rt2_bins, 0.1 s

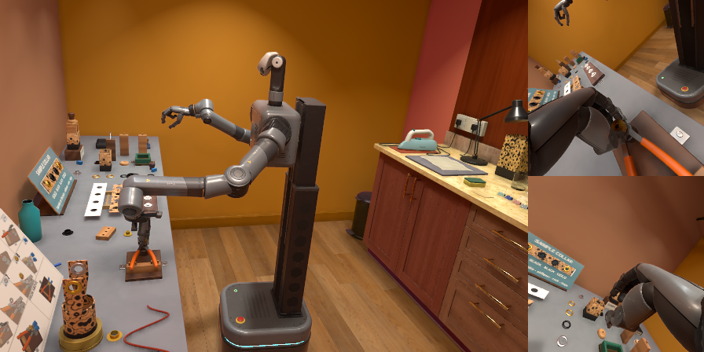R 528 -396 309, 57 -9 -82, 81 -14 58, 26, tips 16 25 124, 25 68 124, 6 68 124, -13 40 66. L 571 398 72, 1 0 -100, 8 100 0, 17, tips 19 -31 123, 25 -66 124, 6 -61 123, -14 -43 56. Base. Camera 420 1691 809, -19 -92 -34, -98 17 9

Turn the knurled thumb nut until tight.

0 128 128 128 128 128 128 187 128 128 128 128 128 128 128 128 128 128 128 128 128 128 128 128 128 130 245 129 135 130 128 123 129 128 125 129 128 128 128 128 128 128
